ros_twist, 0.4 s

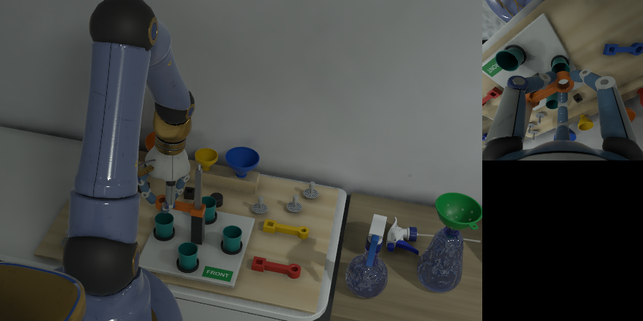R 443 32 118, 1 11 -99, 87 48 6, 27, tips 0 -19 145, 19 11 146, -20 12 146. Base. Camera -650 -339 1140, 77 15 -62, 23 -97 5

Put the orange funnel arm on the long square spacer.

twist: {linear: {x: 0.000, y: -0.002, z: -0.002}, angular: {x: 0.00, y: 0.00, z: 0.00}}
gripper: {position: 0.015}
thumb: {thumb_x: 0.000, thumb_y: -0.043, thumb_z: 0.020}
index: {index_x: 0.073, index_y: 0.030, index_z: 0.043}
middle: {middle_x: -0.067, middle_y: 0.035, middle_z: 0.042}
cmd_vel: {linear: {x: 0.000, y: 0.000}, angular: {z: 0.000}}
